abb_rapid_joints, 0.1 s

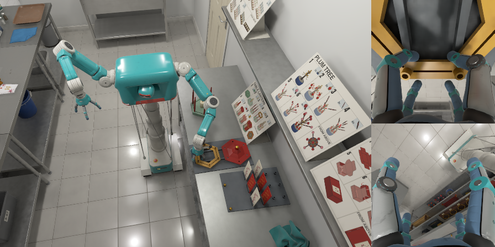R joints 12 144 0 118 -35 78 109, 293 -385 1284, 0 0 -100, 0 100 0, 126, tips 0 -73 123, 72 0 123, 0 72 123, -72 0 123. L joints 56 41 -60 68 -109 80 79, 540 283 900, 0 -1 -100, 71 70 0, 64, tips 0 39 124, 39 0 123, 0 -39 124, -39 0 123. Torso joints 560. Base. Camera 1344 51 2451, -58 10 -81, 17 98 0
T_ROB_R: MoveAbsJ [11.8,144.3,-0.3,117.7,-35.5,78.1,109.2], vmax, fine, tool0;
T_ROB_R: g_MoveTo 126.1;
T_ROB_R: Set_thumb [0.0,-72.6,123.2];
T_ROB_R: Set_index [72.4,0.0,123.3];
T_ROB_R: Set_middle [0.0,72.4,123.3];
T_ROB_R: Set_ring [-72.4,0.0,123.3];
T_ROB_L: MoveAbsJ [56.1,41.1,-59.9,68.2,-109.4,80.1,79.4], vmax, fine, tool0;
T_ROB_L: g_MoveTo 63.8;
T_ROB_L: Set_thumb [0.0,38.7,123.6];
T_ROB_L: Set_index [38.6,0.0,123.3];
T_ROB_L: Set_middle [0.0,-38.5,123.6];
T_ROB_L: Set_ring [-39.3,0.0,123.3];
Set_torso [560.1];
Set_base [0.0,0.0,0.0];

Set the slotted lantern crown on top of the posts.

T_ROB_L: MoveAbsJ [55.8,40.8,-60.1,67.8,-109.7,79.6,79.2], vmax, fine, tool0;
T_ROB_L: g_MoveTo 64.0;
T_ROB_L: Set_thumb [0.0,38.8,123.6];
T_ROB_L: Set_index [39.0,0.0,123.3];
T_ROB_L: Set_middle [0.0,-38.3,123.6];
T_ROB_L: Set_ring [-39.4,0.0,123.3];
Set_base [0.2,0.0,0.0];
